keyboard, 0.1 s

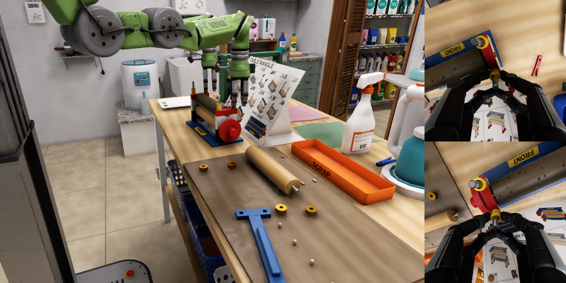R 91 287 992, 1 100 0, -3 0 100, 12, tips 18 -12 146, 18 15 146, -18 6 146, -18 -5 146. L -13 289 1221, 1 100 0, -3 0 100, 11, tips 19 12 146, 18 -15 146, -18 -5 145, -18 5 145. Base. Camera 443, -1 40 91, 100 1 0

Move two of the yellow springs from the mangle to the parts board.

R> a1 r11 x12 L> a1 r12 x11
